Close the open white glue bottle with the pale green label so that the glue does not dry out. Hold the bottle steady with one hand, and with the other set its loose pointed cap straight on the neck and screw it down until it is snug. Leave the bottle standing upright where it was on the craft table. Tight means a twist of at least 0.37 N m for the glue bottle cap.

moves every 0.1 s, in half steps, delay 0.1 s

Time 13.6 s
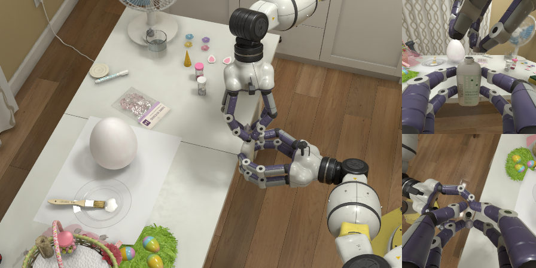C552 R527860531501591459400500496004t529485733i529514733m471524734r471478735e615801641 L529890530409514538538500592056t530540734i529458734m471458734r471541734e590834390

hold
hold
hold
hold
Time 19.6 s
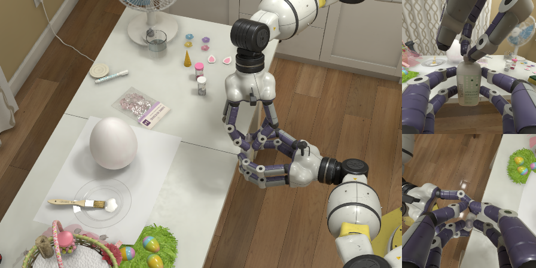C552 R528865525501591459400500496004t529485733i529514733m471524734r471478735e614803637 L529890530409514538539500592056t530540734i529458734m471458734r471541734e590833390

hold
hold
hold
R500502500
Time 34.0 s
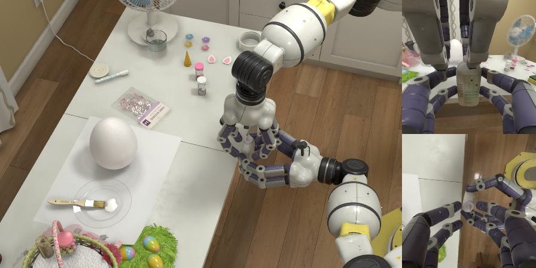C552 R526871523499600500599501485037t529469734i529532734m471531734r471469734e613787604 L529890530409514538539500592056t530540734i529458735m471458734r471541734e590833390

hold
hold
R500502500t500505500i500495500m500495500r500505500
R500502500t500511500i500489500m500489500r500511500
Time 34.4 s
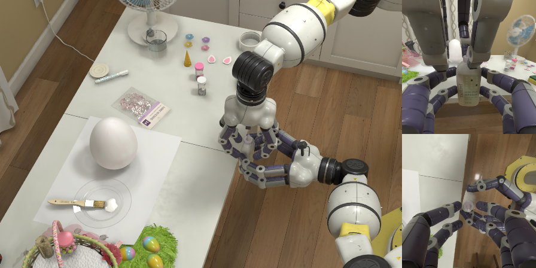C552 R526871523499600500599500485035t529470734i529531734m471530734r471470734e613787603 L529890530409514538539500592056t530540734i529458735m471458734r471541734e590833390

R500502500t500511500m500489500r500511500
Rt500501500i500494500m500495500r500505500
Rt500508496i500488495m500491496r500509496
Rt500518491i500474488m500479489r500522489
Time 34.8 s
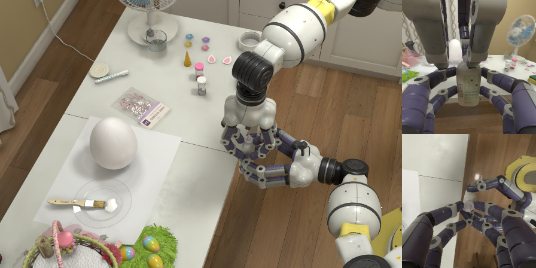C552 R526871523499600500599500485024t529475735i529525735m471519733r471481733e613787603 L529890530409514538538500592056t530540734i529458735m471458734r471541734e590834390

R500502500t500527488i500464483m500469484r500531484
R500500500500502500500i500465483m500478488r500522488
R497500500500512500500t500527488i500463483m500478489r500522489
R494500502499526498500m500478490
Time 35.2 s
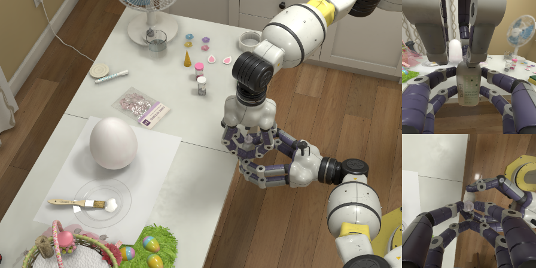C552 R526871523499600500598501481021t530477734i529524734m471510728r471491728e613787603 L529890530408513538538500592056t530540734i529458734m471458734r471541734e590834390

R492500503499536498500
R490500503500542500500
R491500501500542500500
R494498502500536500500
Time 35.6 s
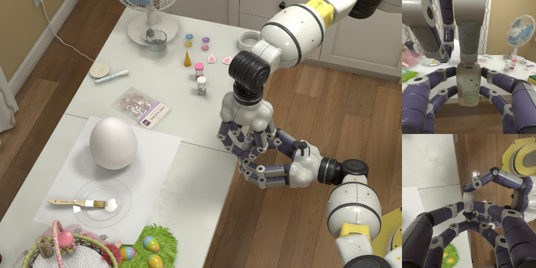C552 R524871524500600500588500453021t528477734i529524734m471510729r471490729e614788601 L529890530409513539539500592056t530540734i529458735m471458734r471540733e591833390

R497500502500522500500
hold
hold
Rt502520492i500472488m500483492r500517492
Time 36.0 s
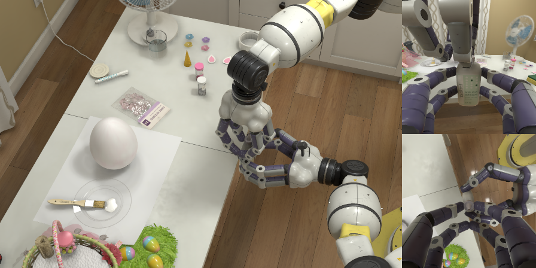C552 R523871524500600500584500446021t528477734i529524734m471510729r471490729e614787601 L529890530409513539540500592056t530540734i529458735m471458734r471541734e591833389

Rt500507498i500490497m500494498r500506498
Rt500499500i500501500m500501500r500499500
Rt500497500i500503500m500503500r500497500
Rt500496500i500505500m500504500r500496500
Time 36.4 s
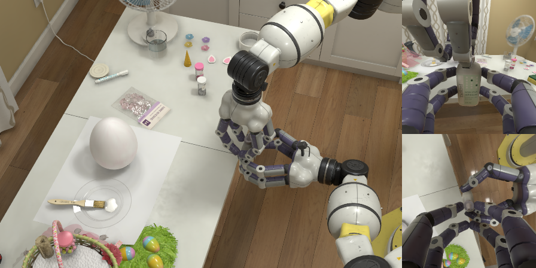C552 R523871524500600500584500446026t527474734i529526734m471512729r471488729e614787601 L529890530409513539539500592056t530540734i529458734m471458734r471541734e590833390

Rt501488500i500512500m500517503r500483503
Rt502487500i500509500m500519504r500481504
Rt502494500m500517504r500483504
Rt501501500m500509502r500491502 Lr500464488
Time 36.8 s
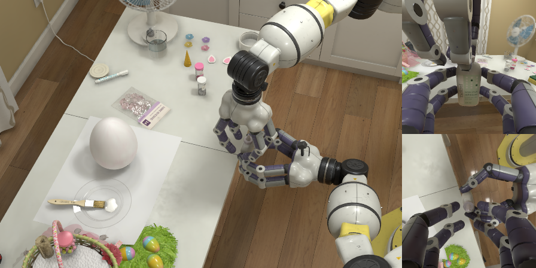C552 R523871524500600500584500445048t529462735i529535734m471530733r471470733e614787601 L529890530409514538539500592056t530540734i529458734m471458734r471541734e590833390

Rm500505501r500495501
R500496500m500503501
R500480500
R500458500
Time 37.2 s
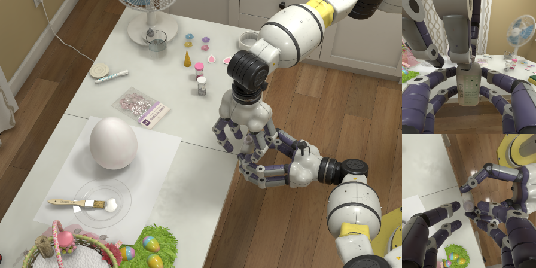C552 R523870524500600500584500445046t529464734i529536734m471535734r471465734e614787601 L529890530409514538539500592056t530540734i529458734m471458734r471541734e590834390

R502432503
R507414510 L498500497
R518416524 L489498488
R531430539i500500501 L476498473
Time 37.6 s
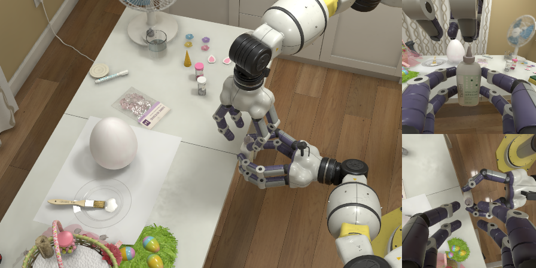C552 R525853527499600500584501445046t529464734i529536734m471535735r471465734e615777604 L528890529408514538538500592056t530540734i529458734m471458734r471541734e591833389

R543450556e510452582 L454498454500498500500
R551466567 L439496436
R554480575 L431496429500498500500
R555490573 L432496426
